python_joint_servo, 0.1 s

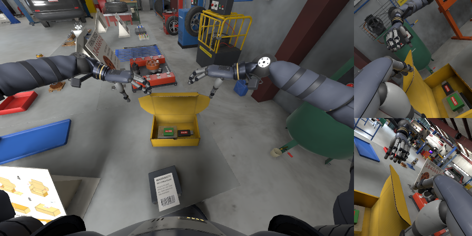R joints 87 55 -81 99 128 -41 -44, 560 -105 1105, 16 44 -88, 28 84 47, 96, tips 15 -9 124, 21 103 125, 4 104 126, -13 103 122, -28 103 103. L joints 109 52 -116 83 -14 62 94, 541 171 1083, -1 -42 -91, 1 91 -42, 96, tips 15 10 124, 21 -103 125, 4 -103 126, -13 -104 122, -28 -102 103. Torso joints 701. Base. Head 0 49. Camera 128 0 1410, 66 0 -75, 0 -100 0
right.servo_j([1.522, 0.953, -1.422, 1.722, 2.235, -0.712, -0.766])
right.gripper.move(0.096)
right.move_thumb(0.015, -0.009, 0.124)
right.move_index(0.021, 0.103, 0.125)
right.move_middle(0.004, 0.104, 0.126)
right.move_ring(-0.013, 0.103, 0.122)
right.move_little(-0.028, 0.103, 0.103)
left.servo_j([1.898, 0.906, -2.028, 1.457, -0.245, 1.077, 1.642])
left.gripper.move(0.096)
left.move_thumb(0.015, 0.010, 0.124)
left.move_index(0.021, -0.103, 0.125)
left.move_middle(0.004, -0.103, 0.126)
left.move_ring(-0.013, -0.104, 0.122)
left.move_little(-0.028, -0.102, 0.103)
torso.move(0.701)
base.move(0.000, 0.000, 0.000)
head.move(-0.001, 0.856)

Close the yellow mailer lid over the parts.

right.servo_j([1.464, 0.851, -1.346, 1.520, 2.351, -0.939, -0.991])
left.servo_j([1.856, 0.822, -2.003, 1.340, -0.224, 1.148, 1.606])
left.move_middle(0.004, -0.103, 0.125)
head.move(0.001, 0.856)
